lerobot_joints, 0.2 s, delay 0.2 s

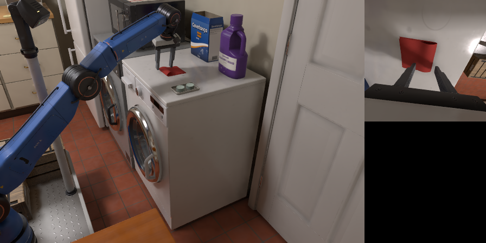R joints -104 48 25 15 102 110, -19 814 127, -27 1 -96, -3 -100 0, 64. Camera 1254 238 664, -75 40 -53, 47 88 0
{"j1.pos": -103.8, "j2.pos": 47.6, "j3.pos": 24.8, "j4.pos": 15.5, "j5.pos": 102.5, "j6.pos": 109.5, "grip.pos": 50}

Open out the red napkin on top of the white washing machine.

{"j1.pos": -103.8, "j2.pos": 47.1, "j3.pos": 26.2, "j4.pos": 15.4, "j5.pos": 101.7, "j6.pos": 109.3, "grip.pos": 50}
